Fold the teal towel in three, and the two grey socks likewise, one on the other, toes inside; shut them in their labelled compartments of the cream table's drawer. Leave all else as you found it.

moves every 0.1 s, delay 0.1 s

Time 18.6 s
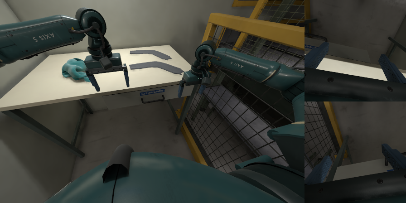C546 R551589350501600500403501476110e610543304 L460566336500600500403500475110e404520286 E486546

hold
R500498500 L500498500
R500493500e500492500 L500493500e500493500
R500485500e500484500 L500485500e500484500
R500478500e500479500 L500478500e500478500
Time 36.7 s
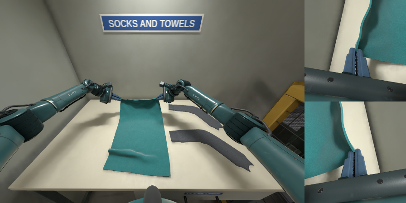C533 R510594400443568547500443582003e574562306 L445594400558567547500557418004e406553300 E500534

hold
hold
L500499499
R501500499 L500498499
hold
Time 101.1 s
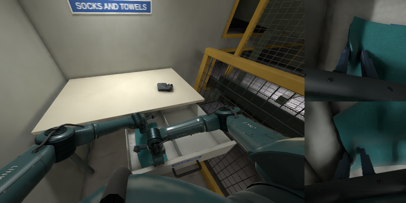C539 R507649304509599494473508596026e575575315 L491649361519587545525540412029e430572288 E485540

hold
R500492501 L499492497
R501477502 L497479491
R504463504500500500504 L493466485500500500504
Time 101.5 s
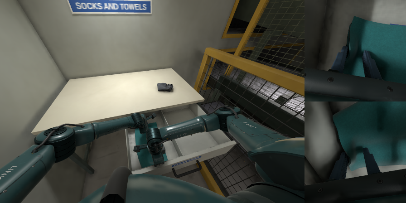C539 R507647304509599494473508596034e575574315 L491648360519587545525540412034e429571288 E485540

R510456507 L490459480
R518455511 L486456479
R526459515 L482458480e467473495
R531462518 L479460481
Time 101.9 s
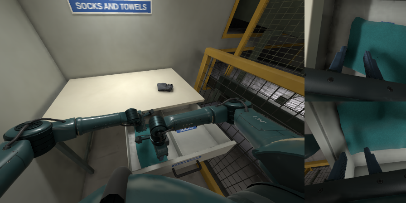C539 R511630307508599494473508596038e581565317 L487631352519587546525541412038e416563288 E485540

R532463519 L478461481
R533465520500500499500 L479463481
R534467522501499499500 L480466483
R535474528502497498503 L483472487
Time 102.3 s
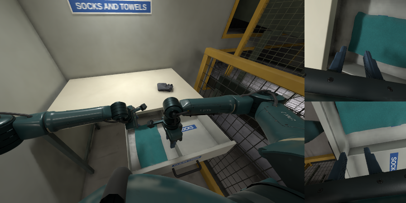C539 R525614315509599494473508596038e595555313 L478615344520587546525541412038e403553284 E485540

R535483535504495497500 L487481492
R534491541505494496504 L491490496
R534496543506493496500 L494495499
R534497543507492496500 L495497500
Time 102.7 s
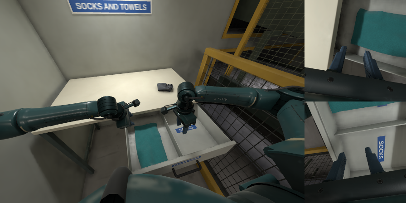C539 R540606329512599499467505594042e605548307 L472606340520587546525541412038e396548280 E485540

R534498543507492495500 L495497500
R533498544507493495505 L495497500
R534498544507493496500 L495497500
R534497544507492496500e506493495 L495497500
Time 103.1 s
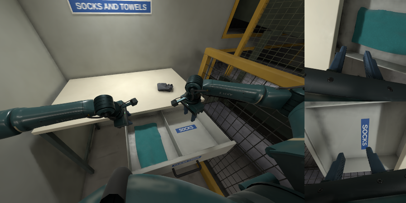C539 R554605347518598510457499590047e610546304 L470604340520587545525540412038e395547279 E485540

R534497544507492496500 L495497500
R533497544507492496504 L495497500
R533497544507492496500 L495497500
R533497544507492496503 L495497500
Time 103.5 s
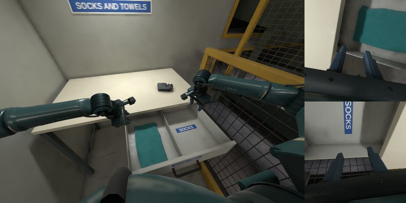C539 R569603366522595521447494584051e611544302 L468603340520587545525540412038e393546277 E485540

R532497544507492496500 L495497500
R532497544507492496500 L495497500
R532497544507492496500 L495497500
R532497544507492496504 L495497500
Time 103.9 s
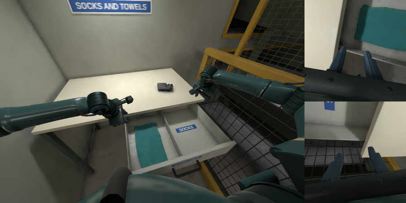C539 R583602384524592532437490577054e611544303 L466601340520587545525540412038e392545276 E485540

R532497544507493496500 L495497500
R529497540506493496500 L496498500
R524498533505494496500 L496498500
R515499522504496498500
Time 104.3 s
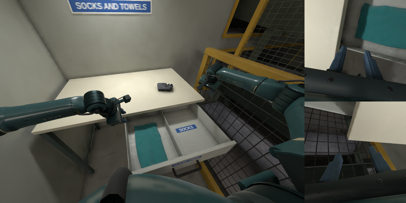C539 R597601402525587542428488568058e606545307 L464600340520587545525540412038e390544275 E485540

R505500510 L499499500
hold
R499500500
hold
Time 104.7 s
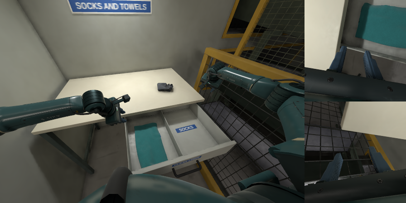C539 R601600408525585546425487565058e604546309 L463600340520587545525540412038e390544275 E485540

B501500504
B501499516
B502498533
B502497549
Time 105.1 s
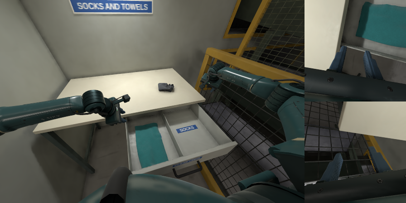C539 R601600408525585546426487565058e604546309 L463600340519587545525540412038e390544275 E485540

B503496560
B503495567
B503495568
R500500500 B503496563
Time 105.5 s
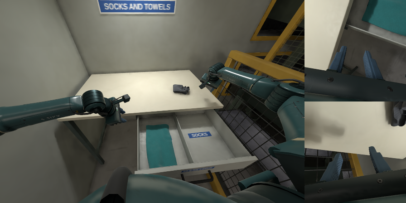C539 R601600408525585546425487565058e604546309 L463600340520587545525540412038e390544275 E485540

B502497554
B502497541
B501498525
hold
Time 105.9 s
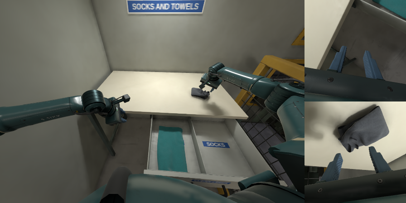C539 R601600408525585546426487565058e604546309 L463600340520587545525540412038e390544274 E485540

hold
hold
hold
hold
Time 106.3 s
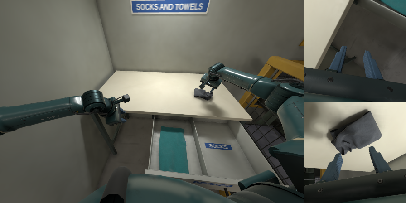C539 R601600408525585546426487565058e604546309 L463600340520587545525540412038e390544275 E485540

E494499
E474497
E447494
E427493
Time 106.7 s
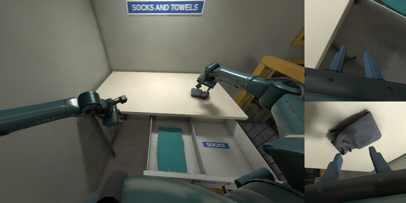C539 R591600413523585547422487561058e599546314 L457600338517587546529540413038e388544268 E482540

E427493
E449495
hold
hold
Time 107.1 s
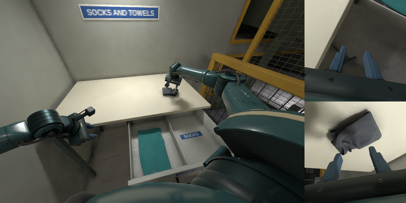C538 R538601430509585552408487538058e573547338 L429601321504587549552540425038e381545236 E466538

hold
hold
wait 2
R512509505500500500504
R524519509500500499506
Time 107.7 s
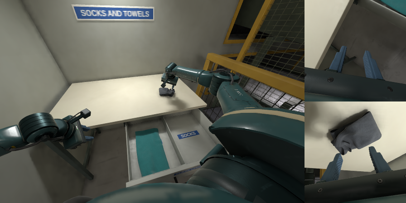C537 R534601431508585552408487536058e570547339 L428601320503587549553540426038e381545233 E465538

R530526510
R525527509
R516524506
R505521502
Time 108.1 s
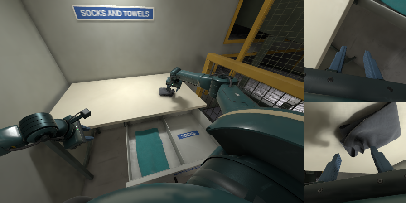C537 R545611434509585552408488536064e571550338 L428601320503587549553540426038e381545233 E465538

R501520500
R500518500
R500511500
R500505500
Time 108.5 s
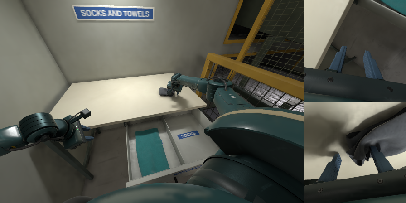C537 R546619435509585552408487536064e568554339 L428601320503587549553540426038e381545234 E465538

hold
hold
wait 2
R497505501499500500487
R494505502500500502474
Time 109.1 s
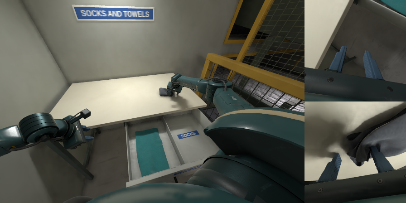C537 R546619435508585553408487536065e568554339 L428601320503587549553540426038e381545234 E465538

R492505503501500504500
R493505502501500504474
R494505502500500502500
R494505502500500501490
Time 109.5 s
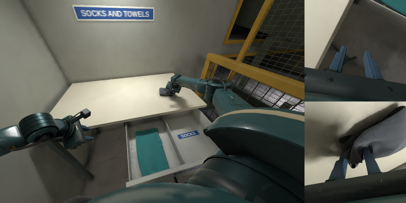C537 R543619437503584555409480536031e568555339 L428601320503587549553540426038e381545234 E465538

R495504502499500500490
R494504502499500499490
R494504502499500499490
R493504502499500499491
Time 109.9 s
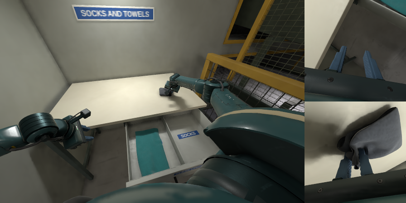C537 R540619438502583555409479536014e566555339 L428601320503587549553540426038e381545234 E465538

R495504502499500499494
R497504501499500499495
hold
hold
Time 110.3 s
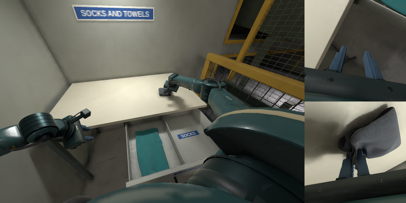C537 R539619438503584555409480536009e563555340 L428601320503587549553540426038e381545234 E465538

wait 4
R498491500498499500500
R497477500496499500500
R497467501496500500500
R497463501496500500500
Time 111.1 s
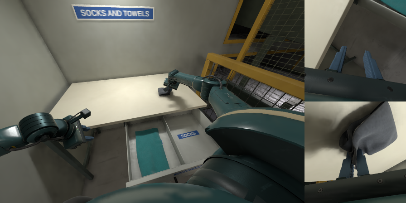C537 R538613438502586552409481536008e563553340 L428601320503587549553540426038e381545233 E465538

R498466501497499500500
R498472501497499500500
R499484501
R499494500
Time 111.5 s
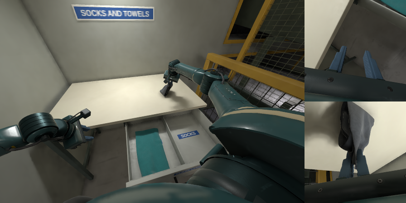C537 R537599439502588548408482536008e562547341 L428601320503587549553540426038e381545233 E465538

hold
hold
hold
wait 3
R504491488496504498500
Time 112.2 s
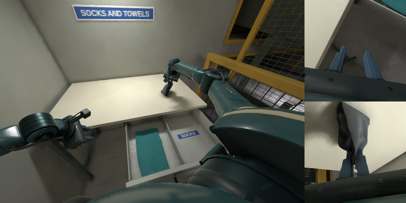C537 R537599438502588548408483536008e562546341 L428601320503587549553540426038e381545233 E465538

R508482475492507496500
R513477464489510496500
R515478456487512497500
R517484449488514499500
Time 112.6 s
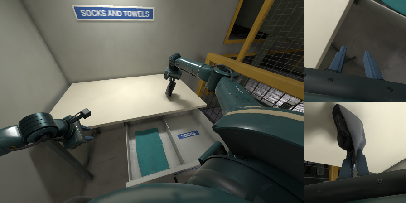C537 R541592427511592537412491547008e568543340 L428601320503587549553540426038e381545234 E465538

R518492444491515500500
R519497442493515502500
R519499442493515503500
R519501442493515503500
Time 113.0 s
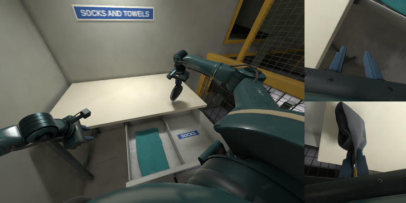C537 R548588404516596524424496565008e584541333 L428601320503587549553540426038e381545233 E465538

R518503443494515503500
R517510446494513504500
R515519451495511505500
R512531461496508505500
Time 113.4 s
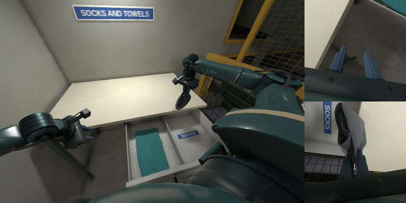C537 R555591382514598514438498578008e599540322 L428601320503587549553540426038e381545234 E465538

R508539471498505504500
R506544479499503504500
R504545484500501505500
R504546486500500505500
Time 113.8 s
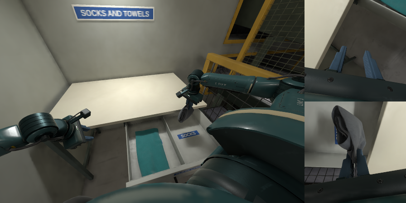C537 R559608370509599511443496582008e607540313 L428601320503587549553540426038e381545233 E465538

R504545486501500504500
R506541484502500505500
R509536481504500505500
R513529479506501506500e512495482
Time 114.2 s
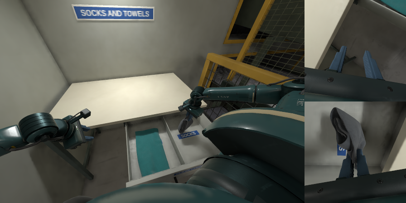C537 R561626364502599513443490582008e609540310 L428601320503587549553540426038e381545233 E465538

R515523477508501506500e514494477
R515519478508500506500
R513518480507500505500
R512519482506500505500
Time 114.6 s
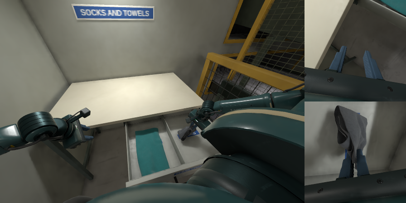C537 R567635355494597524445477580008e614536302 L428600320503587549553540426038e381545234 E465538

R510520484506500504500
R509520486505500503500
R508520488504500503500
R508520489504500503500
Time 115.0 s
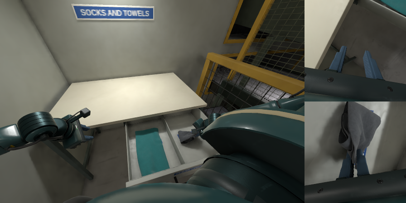C537 R571644348489594532446467578008e615535299 L428600320503587549553540426038e381545233 E465538

R507518489503500503500
R504510493502500502500
hold
R501500500
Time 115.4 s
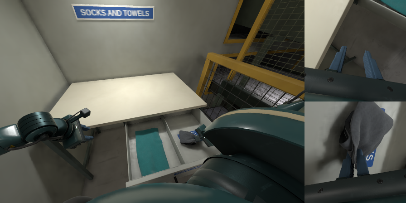C537 R574650345486592536447462576008e615537298 L428600320503587549553540426038e381545233 E465538

hold
hold
R500500500
hold
hold
R500500500500500500530
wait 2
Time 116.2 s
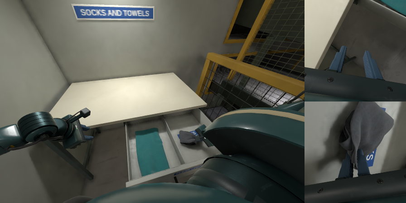C537 R574650344486592536447463576015e616537298 L428600320503587549553540426038e381545233 E465538

hold
hold
hold
hold
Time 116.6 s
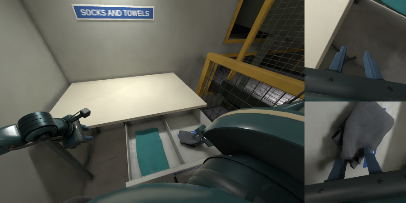C537 R574650344486592536447463576038e616537298 L428600320503587549553540426038e381545233 E465538

hold
R501498499
R504485496497500498500
R507471492493501495500e505480485
R507459490490500492500e506474480
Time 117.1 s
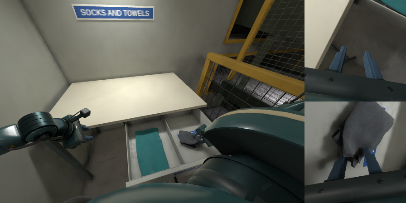C537 R575647344487593534447464577038e616535297 L428600320503587549553540426038e381545233 E465538

R506452491488499491500e504475480
R505449492487499491500e502479482
R503449494487500491500e501485487
R502457495488500493500e500492493
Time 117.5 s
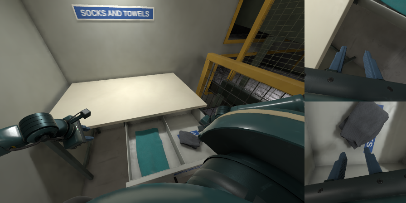C537 R578629340499598518444484581038e618525288 L428601320503587549553540426038e381545233 E465538

R502467497491500494500e501496495
R501482499495500496500
R500494500
hold
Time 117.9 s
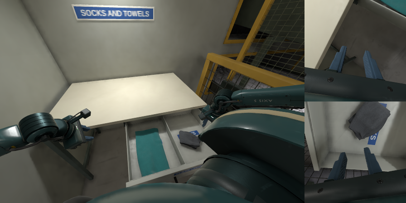C537 R578614338507600505443500582038e618523286 L428601320503587549553540426038e381545234 E465538

hold
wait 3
R501500500
hold
hold
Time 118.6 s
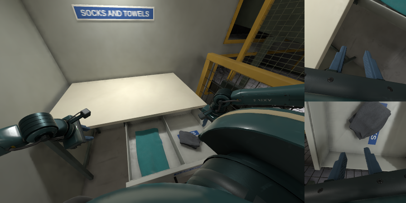C537 R578614338508600505443500582038e618523286 L428600320503587549553540426038e381545233 E465538

hold
R505501484499504501492
R510501467497508501482
R514501455496510501500
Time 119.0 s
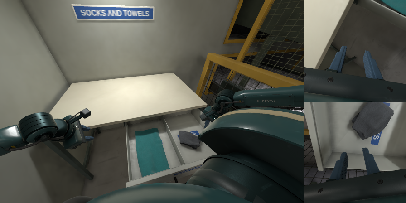C537 R580614334507600504447501585029e618522284 L428601320503587549553540426038e381545233 E465538

R516501451496512502486e500481461
R517501448496513502500e498481457
R517502448496512502488e494481459
R516505450496512502500e492482463
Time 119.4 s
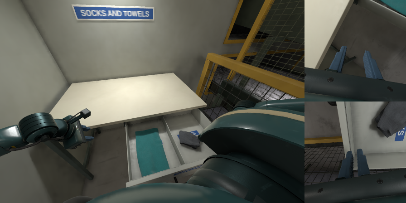C537 R587615313505600497462505592006e618514268 L428601320503587549553540426038e381545234 E465538

R514509455496511502500
R509519469499508501500e496492496
R505530485501504501500e503504516
R502535496502501501500e509518520
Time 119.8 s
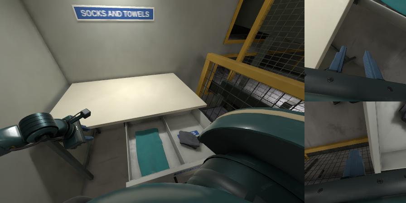C537 R592621297502600494475506597000e616508258 L428601320503587549553540426038e381545234 E465538

R500535502503500501500e511526516
R497530509505500501500e509527514
R495523518506500501500e507525512
R493513528507500502500e505520510
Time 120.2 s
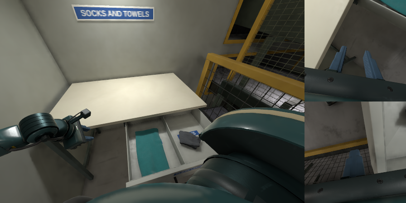C537 R591635299500600500475500597000e619517265 L428601320503587549553540426038e381545234 E465538

R491504534507500502500e504514509
R490500538507500502500e503513510
R488499546509500502500
R487499550509500502500
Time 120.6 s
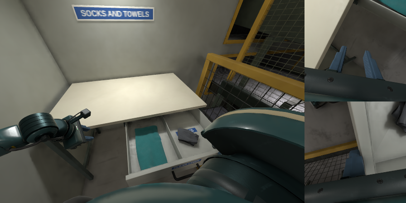C537 R588638313498600509475490596000e621525270 L428601320503587549553540426038e381545234 E465538

R486499553508500502500
R486499556508500502500
R485499558508500503500e496517529
R485499558508500503500e495517528
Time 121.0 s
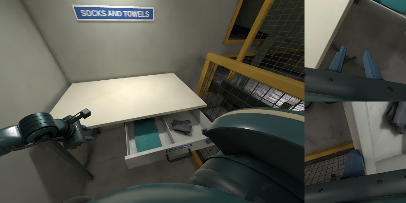C537 R582638334495598520475479595000e621531280 L428600320503587549553540426038e381545234 E465538

R486499558508500502500
R486498558509500502500
R486498558509500502500
R486498557508500502500
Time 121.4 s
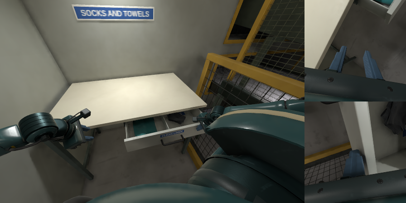C537 R576638358492595531476468592000e618537294 L428600320503587549553540426038e381545234 E465538

R486498556508500502500
R488498549507500501500
R491498540505500501500
R494498529503500501500
